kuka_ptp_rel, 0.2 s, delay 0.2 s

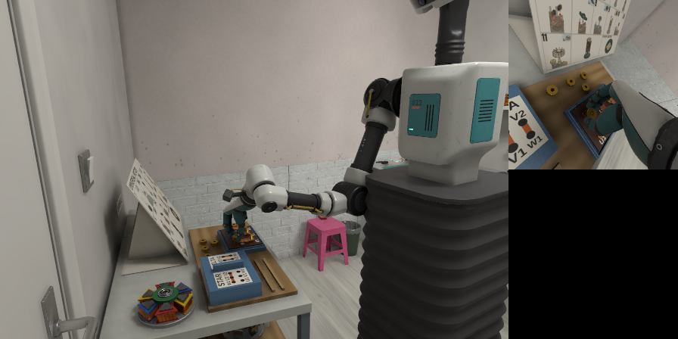R joints 19 -2 87 -37 -94 69, 481 -313 64, 1 1 -100, 27 -96 -1, 17, tips 16 30 124, 24 61 125, 7 64 125, -10 43 56, -22 41 51. Torso joints 442. Base. Camera 832 555 493, -43 -88 -23, -90 44 -3

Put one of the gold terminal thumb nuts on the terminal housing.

PTP_REL {A1 4.75, A2 0.82, A3 -7.36, A4 3.76, A5 -6.22, A6 14.01}
GRIP(2.0)
SET_thumb({thumb_x -1.0, thumb_y -6.4, thumb_z 2.3})
SET_index({index_x 0.3, index_y 2.0, index_z 1.0})
SET_middle({middle_x -0.1, middle_y 4.7, middle_z 2.0})
